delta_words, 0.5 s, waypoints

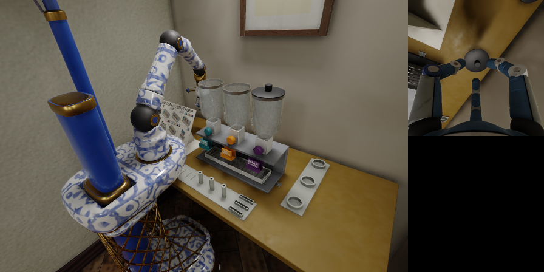R -44 520 1216, 2 99 11, 68 -9 73, 45, tips 0 -30 147, 26 15 147, -26 15 147. Base. Camera 716, -4 52 85, 100 8 0

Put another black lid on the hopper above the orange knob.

R near 1t500500500i500500500m501500500 B515586499
